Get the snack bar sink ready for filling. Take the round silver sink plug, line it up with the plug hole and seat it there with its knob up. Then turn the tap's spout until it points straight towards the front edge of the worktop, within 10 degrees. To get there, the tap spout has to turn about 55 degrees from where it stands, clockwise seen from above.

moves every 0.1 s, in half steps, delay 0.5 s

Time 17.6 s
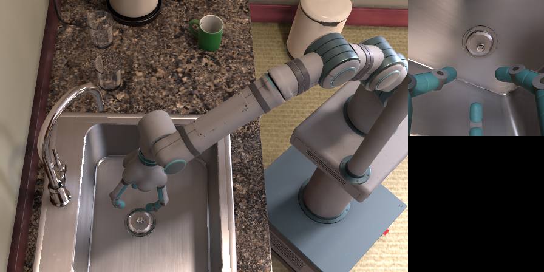C560 R474840406478595479507480402067t500456679i537522679m462522679e587733448

R501418562487504507500
R500420561486504509500
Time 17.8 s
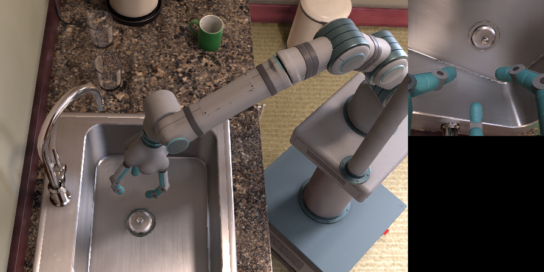C560 R474830412474593475506475403067t500456679i537522679m462522679e592727453

R499420562486504509500
R499420562486504509500
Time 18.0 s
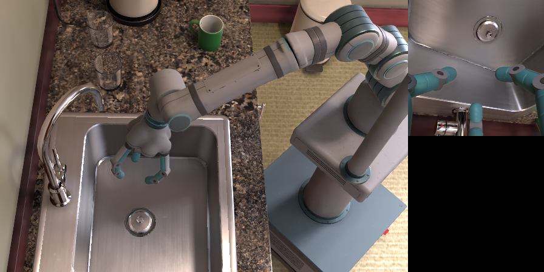C560 R474821419470591470505470405067t500456679i537522679m462522679e596723458

R500420561486504509500
R500420561486504509500
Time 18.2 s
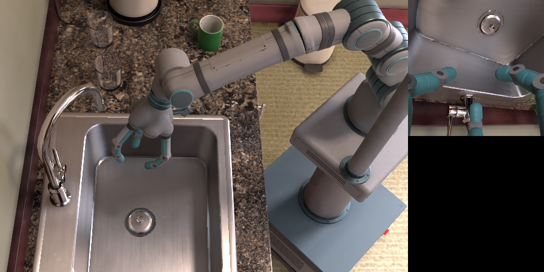C560 R474812425467588466505466406067t500456679i537522679m462522679e600719463

R500420561486504509500
R499418559486504509500
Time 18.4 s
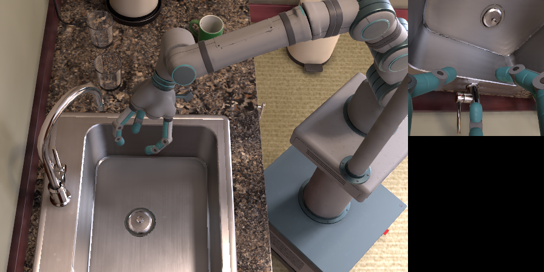C560 R474803432463585462505461408067t500456679i537522679m462522679e604716466

R496416554486504509500
R482416536487504507500
